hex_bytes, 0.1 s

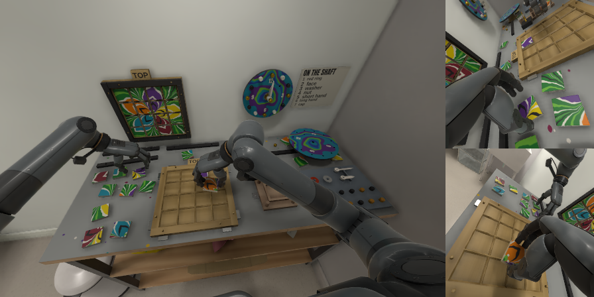R -41 460 319, 0 100 0, -99 0 16, 44, tips 16 13 124, 26 74 125, 6 74 125, -13 42 57. L -340 501 419, 0 100 -1, -92 -1 -40, 60, tips 17 -8 124, 27 -85 124, 6 -84 124, -13 -40 67. Base. Camera 547, 0 69 72, 100 0 0

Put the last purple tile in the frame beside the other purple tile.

7C891B83D806807722B268008008008008008008008008008008008008008008008008008005FE800800800800800800800800800800800800800800800
